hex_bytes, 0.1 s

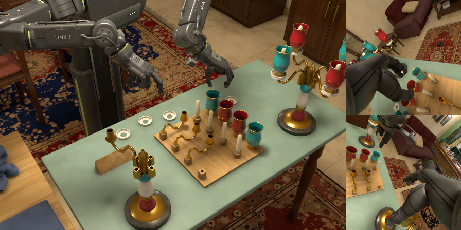R -90 697 901, 0 100 0, 96 0 -27, 81, tips 13 -11 103, 20 89 104, 5 90 105, -9 33 57, -18 32 53. L 144 760 998, 4 100 -1, -100 4 0, 37, tips 12 -14 104, 20 -64 105, 5 -64 105, -8 -34 55, -18 -33 50. Base. Camera 1090, 0 67 74, 100 1 0

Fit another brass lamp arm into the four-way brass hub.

81280981780080080000080281780C7FF7BF80D7FF7D98008008008007F78167DB80080080080080080088C800800800800800800800800800800800800800800800800800800
